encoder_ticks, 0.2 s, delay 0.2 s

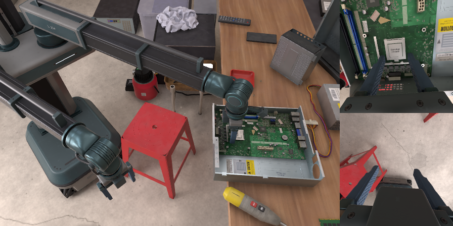R joints -16 145 180 0 -90 16, 749 28 776, 0 0 -100, 0 -100 0, 80. L joints 18 227 206 -4 -87 26, 848 451 776, 2 9 -100, 70 -71 -5, 51. Torso joints 526. Camera 1094 -10 1574, -47 35 -81, 64 77 -4
1868,145,180,2048,1024,2228,80,2255,227,206,1998,1053,2349,51,526

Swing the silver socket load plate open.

1868,145,180,2048,1024,2228,80,2255,228,207,1998,1052,2349,48,526
